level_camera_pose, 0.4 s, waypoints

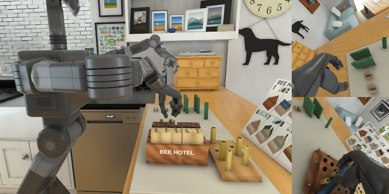R 94 256 775, 5 100 -1, 91 -4 41, 22, tips 15 29 125, 23 65 126, 6 65 126, -10 40 66, -21 39 60. L 159 139 1295, 1 100 0, -96 0 -27, 44, tips 15 -17 125, 24 -76 126, 6 -76 125, -10 -40 67, -21 -39 60. Base. Camera 404, -1 23 97, 100 2 0
R523564444505600499591496541022t500500500i500500500m500500500r500500500l500500500 L540535574501600500404500473044t500500500i500500500m500500500r500500500l500500500 B500500500

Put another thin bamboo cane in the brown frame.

R528563437504600498594496534029t500496500i500504500m500504500r501500500 Li499499500l499500500
